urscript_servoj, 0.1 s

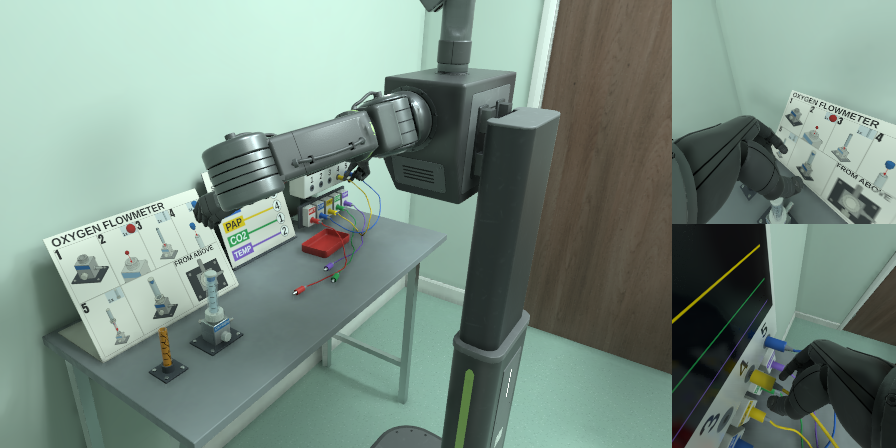R joints 49 53 -61 68 48 -57 123, 616 -434 166, 48 39 -79, 3 -91 -42, 13, tips 13 21 105, 13 58 105, 6 37 60, -8 34 53, -18 33 48. L joints 69 87 -95 142 14 -75 152, 435 330 311, 58 -27 -77, -42 -91 0, 21, tips 13 -16 104, 13 -63 106, 5 -36 62, -8 -34 55, -18 -33 50. Torso joints 885. Base. Camera -386 964 736, 55 -73 -40, -80 -61 1
servoj([0.8571, 0.9209, -1.0696, 1.1787, 0.8449, -0.9889, 2.1541]) # right
rq_move(213) # right
set_thumb([0.013, 0.021, 0.105]) # right
set_index([0.013, 0.058, 0.105]) # right
set_middle([0.006, 0.037, 0.060]) # right
set_ring([-0.008, 0.034, 0.053]) # right
set_little([-0.018, 0.033, 0.048]) # right
servoj([1.2007, 1.5202, -1.6648, 2.4805, 0.2406, -1.3120, 2.6560]) # left
rq_move(188) # left
set_thumb([0.013, -0.016, 0.104]) # left
set_index([0.013, -0.063, 0.106]) # left
set_middle([0.005, -0.036, 0.062]) # left
set_ring([-0.008, -0.034, 0.055]) # left
set_little([-0.018, -0.033, 0.050]) # left
set_torso([0.885])
set_base([0.000, 0.000, 0.0000])

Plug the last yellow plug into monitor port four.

servoj([0.8370, 0.9440, -1.0712, 1.2180, 0.8491, -0.9990, 2.1590]) # right
rq_move(215) # right
set_middle([0.006, 0.037, 0.062]) # right
set_ring([-0.008, 0.033, 0.054]) # right
set_little([-0.018, 0.033, 0.050]) # right
servoj([1.2008, 1.5197, -1.6648, 2.4797, 0.2408, -1.3119, 2.6558]) # left
set_index([0.013, -0.063, 0.105]) # left
set_middle([0.005, -0.037, 0.062]) # left
set_base([0.000, 0.000, 0.0001])
